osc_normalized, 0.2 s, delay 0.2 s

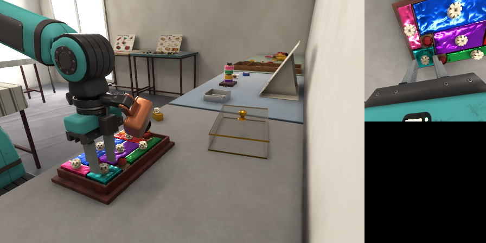R 435 57 868, 0 0 -100, -7 100 0, 38. Camera 807 -220 1137, -47 79 -38, 86 51 -1

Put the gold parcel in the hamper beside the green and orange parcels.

[-0.069, 0.189, 0.047, 0.000, -0.002, 0.121, 0.30]
